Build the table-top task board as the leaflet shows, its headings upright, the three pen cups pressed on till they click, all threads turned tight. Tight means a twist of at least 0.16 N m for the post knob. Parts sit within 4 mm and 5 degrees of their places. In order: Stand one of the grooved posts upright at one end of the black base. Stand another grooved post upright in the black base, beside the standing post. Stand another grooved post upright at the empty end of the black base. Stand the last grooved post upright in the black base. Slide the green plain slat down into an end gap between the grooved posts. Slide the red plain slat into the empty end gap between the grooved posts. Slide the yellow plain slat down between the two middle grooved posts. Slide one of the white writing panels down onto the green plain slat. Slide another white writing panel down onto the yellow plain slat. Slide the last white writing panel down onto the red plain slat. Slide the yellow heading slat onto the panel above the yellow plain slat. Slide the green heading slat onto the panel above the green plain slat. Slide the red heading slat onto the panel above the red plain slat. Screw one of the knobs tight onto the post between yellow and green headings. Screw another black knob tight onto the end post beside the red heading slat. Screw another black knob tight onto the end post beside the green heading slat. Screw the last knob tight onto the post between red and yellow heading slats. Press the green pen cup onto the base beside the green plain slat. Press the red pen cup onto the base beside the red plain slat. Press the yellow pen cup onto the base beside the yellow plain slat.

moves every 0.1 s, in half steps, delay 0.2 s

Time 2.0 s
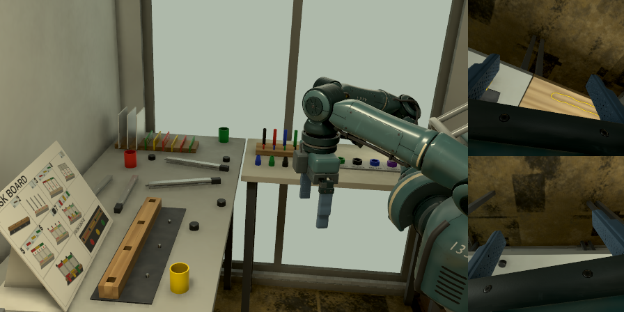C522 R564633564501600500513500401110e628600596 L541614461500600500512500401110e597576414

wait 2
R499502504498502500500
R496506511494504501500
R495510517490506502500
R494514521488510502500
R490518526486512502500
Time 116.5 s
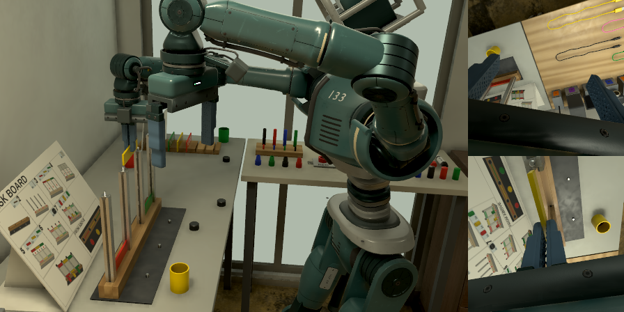C522 R436619547500600501600500493004e488575601 L482573429500600500444500417110e555535427

R500512500
R500512500
R500512500
R500510500
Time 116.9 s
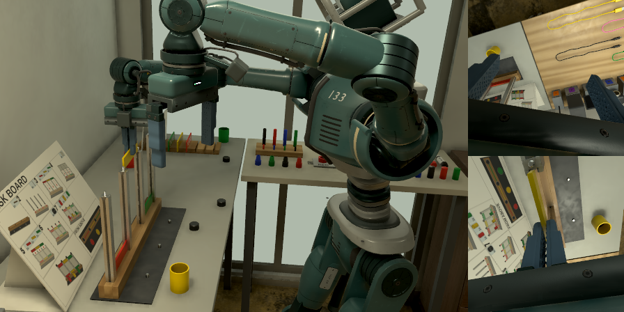C522 R436621547500600501600500493004e488576601 L482573429500600500444500417110e555535427

R500508500
hold
hold
R500502500500502500509
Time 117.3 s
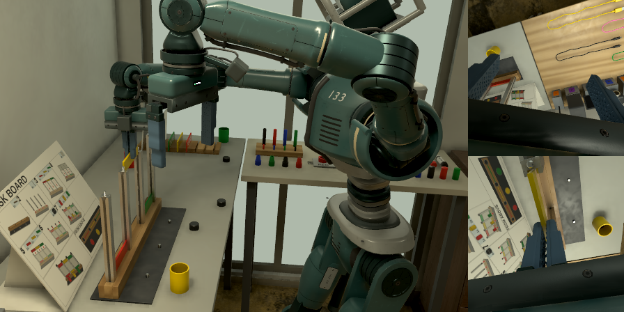C522 R436624547500600501600500493004e488577601 L482573429500600500444500417110e555535427

R500524500
R500550500500506500500
R500562500500518500500
R500564500500530500500
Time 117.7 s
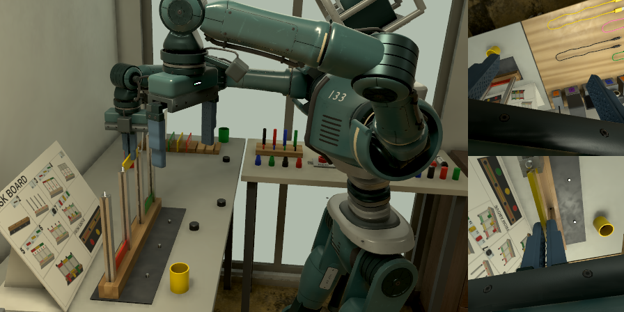C522 R436626547500600501600500492004e488578601 L482573429500600500444500417110e555535427

R500572500500530500509
R500578500500526500509
R498584500500516500509
R498590500500506500509
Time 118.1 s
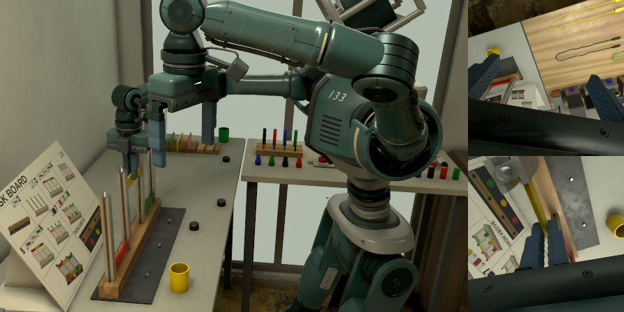C522 R436641547501600501597500475007e488586602 L482573429500600500444500417110e555535427

R498592500
R498590500498502502509
R498584500
R500574498
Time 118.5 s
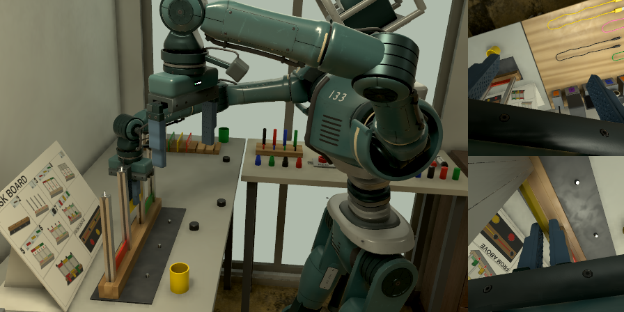C522 R437660547501600501595499469009e489595600 L482573429500600500444500417110e555535427

R500554498
R500532498
R500514500
R500510500
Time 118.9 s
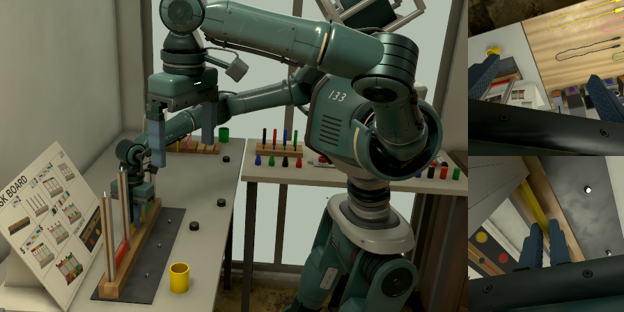C522 R436676547500600500595500468010e490603597 L482573429500600500444500417110e555535427

R500510500502500500500
R500508500
R498502500500500500510
hold
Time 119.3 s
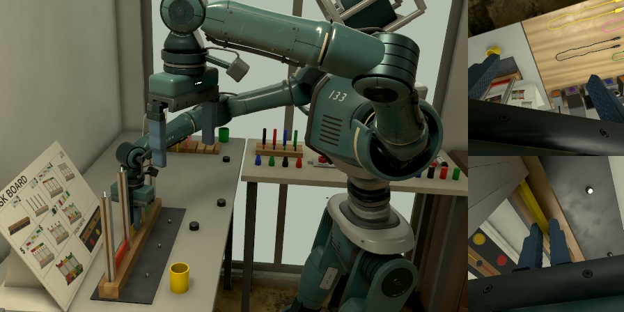C522 R437677547500600500595500469010e490603596 L482573429500600500444500417110e555535427

hold
hold
hold
hold
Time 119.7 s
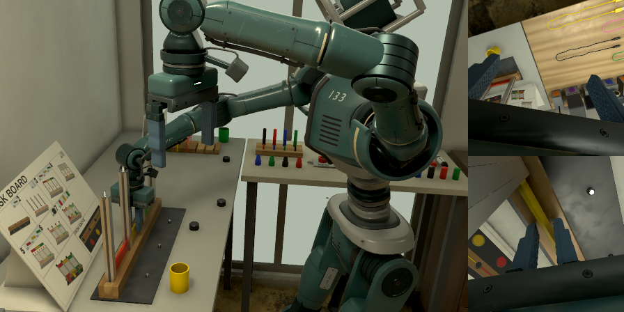C522 R436678547500600500595500469020e490603596 L482573429500600500444500417110e555535427

R500500500
R500496500
R500474500
R500448500
R500426500
R500414500
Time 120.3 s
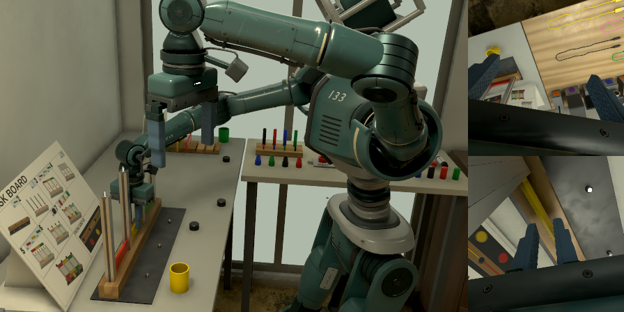C522 R436674547500600500595500469020e490602597 L482573429500600500444500417110e555535427

R502408500
R500406500
R500406500
R500408500
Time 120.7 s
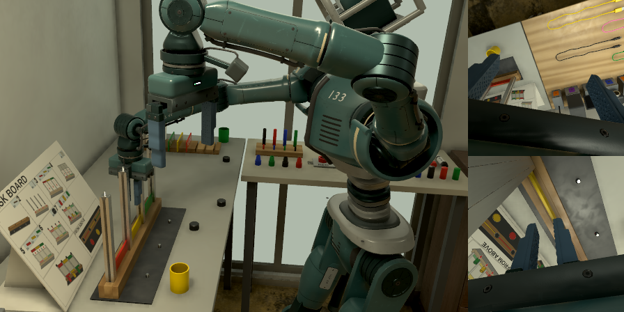C522 R436654547499600500595501468020e489594601 L482573429500600500444500417110e555535427

R500406500
R500406500
R500408502
R503414508500498498500
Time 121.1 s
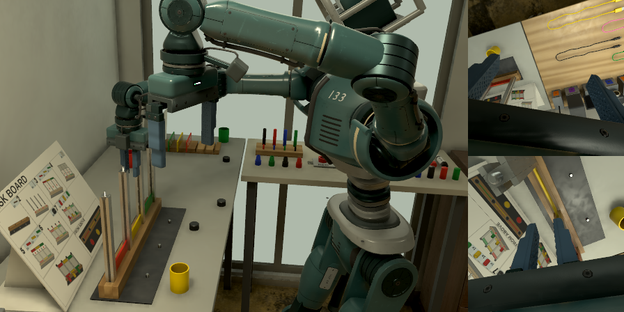C522 R436633547500600500595501468020e488584602 L482573429500600500444500417110e555535427

R508422537500486500500
R512434571500472500500
R515454587500446500500
R517476586502422500500
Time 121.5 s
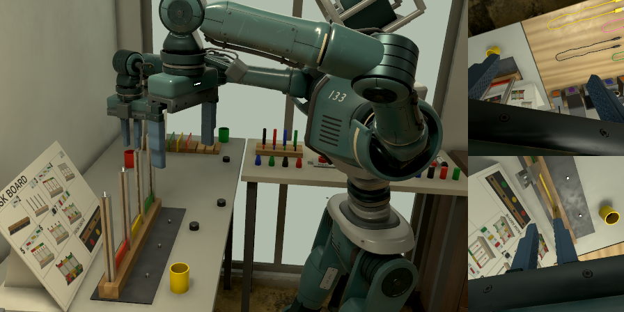C522 R437615553500600500597500476020e488575604 L482573429500600500444500417110e555535427

R516490582502410502500
R516498578502408502500
R516506578502410502500
R514512579502410500500
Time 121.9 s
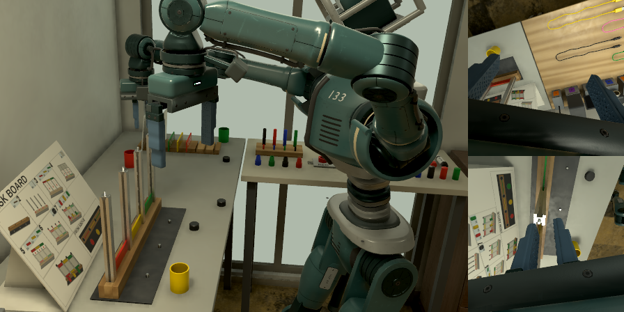C522 R441610572499600501594501534020e493573621 L482573429500600500444500417110e555535427

R513518577502408500500
R513524575502408502500
R513528573504408501500e535508553
R512530571504408501500e539508552
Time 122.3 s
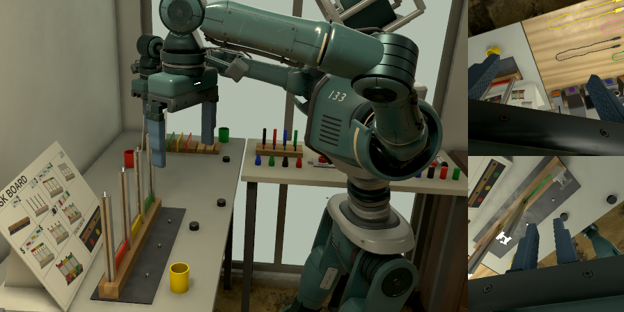C522 R444613589498600501551500586020e500576635 L482573429500600500444500417110e555535427

R512534571504408501500e538510546
R510538569504408501500
R510540567504408499500
R511542565504408501500
